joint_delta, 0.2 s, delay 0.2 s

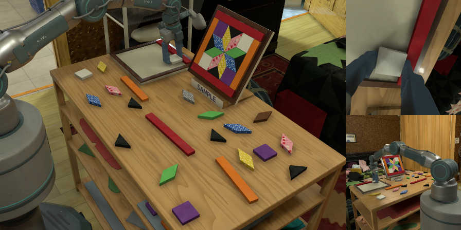R joints 6 65 46 -2 57 100, 831 -94 40, 21 -6 -98, 94 -25 22, 54. Torso joints 79. Base. Camera -303 -1046 840, 60 52 -61, 66 -75 2

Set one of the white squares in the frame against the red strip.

R500502497500501500515 B500500500
